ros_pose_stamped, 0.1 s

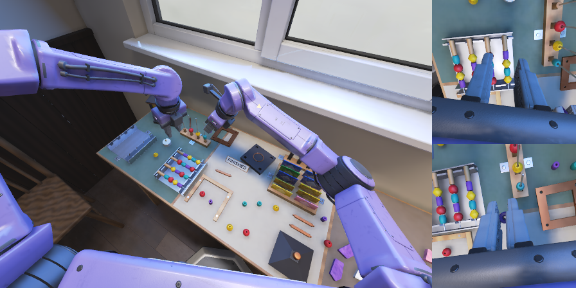R 556 88 166, 20 45 -87, 91 -42 -1, 12. L 512 213 182, 12 14 -98, 77 -64 0, 30. Base. Head 7 52. Camera 125 9 626, 61 8 -79, 12 -99 0
right_pose: {position: {x: 0.5560, y: 0.0883, z: 0.1657}, orientation: {x: -0.814, y: -0.521, z: -0.213, w: 0.141}}
right_gripper: {position: 0.0122}
left_pose: {position: {x: 0.5119, y: 0.2129, z: 0.1821}, orientation: {x: -0.903, y: -0.421, z: -0.082, w: 0.037}}
left_gripper: {position: 0.0298}
base: {forward: 0.0000, left: 0.0000, turn_left: 0.000}
head: {pan: 0.123, tilt: 0.908}

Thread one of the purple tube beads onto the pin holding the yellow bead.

right_pose: {position: {x: 0.5994, y: 0.1287, z: 0.1767}, orientation: {x: -0.815, y: -0.519, z: -0.218, w: 0.139}}
right_gripper: {position: 0.0000}
left_pose: {position: {x: 0.4620, y: 0.2200, z: 0.1824}, orientation: {x: -0.903, y: -0.421, z: -0.078, w: 0.039}}
left_gripper: {position: 0.0304}
head: {pan: 0.125, tilt: 0.908}
